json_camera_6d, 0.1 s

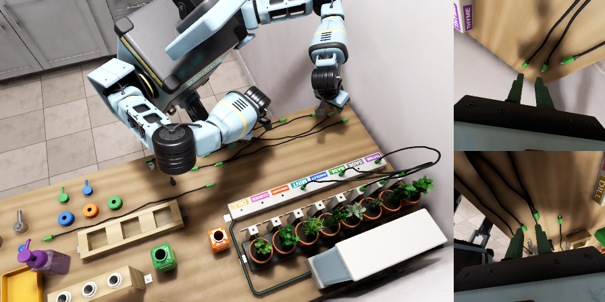R 7 -26 1013, -38 59 72, 21 81 -55, 23. L 410 -162 1087, 48 32 82, -64 -51 58, 23. Base. Camera 1833, 2 -48 -88
{"right": {"position": [0.007, -0.026, 1.013], "rotation": [0.901, 0.053, 0.431, 0.214, 0.809, -0.547], "gripper": 0.023}, "left": {"position": [0.410, -0.162, 1.087], "rotation": [-0.599, 0.800, 0.035, -0.641, -0.505, 0.578], "gripper": 0.023}, "base": [0.000, 0.000, 0.000]}

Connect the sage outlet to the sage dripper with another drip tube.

{"right": {"position": [-0.018, -0.027, 1.015], "rotation": [0.843, 0.073, 0.533, 0.257, 0.815, -0.519], "gripper": 0.023}, "left": {"position": [0.409, -0.171, 1.097], "rotation": [-0.653, 0.737, 0.173, -0.553, -0.621, 0.556], "gripper": 0.023}, "base": [0.000, 0.000, 0.000]}
